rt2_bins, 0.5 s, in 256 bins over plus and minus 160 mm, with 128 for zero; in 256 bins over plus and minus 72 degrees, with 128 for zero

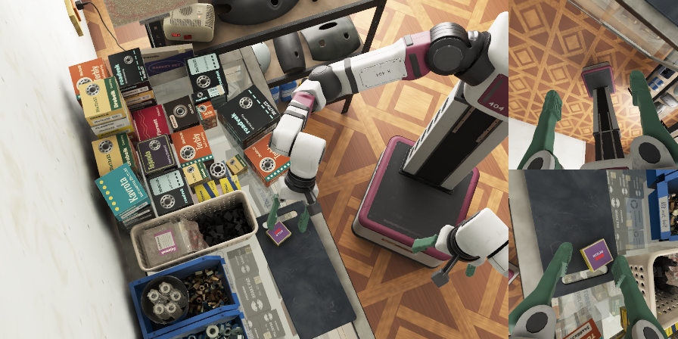R 555 -388 57, 57 6 -82, 41 -88 22, 61. L 524 -57 200, 0 0 -100, 0 -100 0, 100. Camera 906 -316 1336, -32 -15 -94, -42 91 0

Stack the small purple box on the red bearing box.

0 142 121 131 156 102 71 91 128 128 128 128 128 128 0
